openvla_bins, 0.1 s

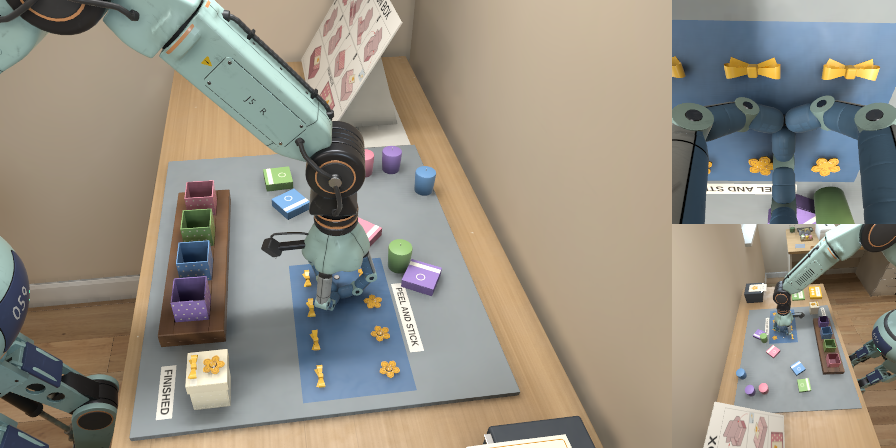R 0 110 880, 0 75 66, 37 -61 70, 4, tips 0 -9 133, 9 5 133, -9 5 133. Base. Camera 673, 1 -75 -66

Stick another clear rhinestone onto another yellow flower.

128 128 128 128 128 128 0 128 128 128 128 128 128 128 128 128 128 128 128
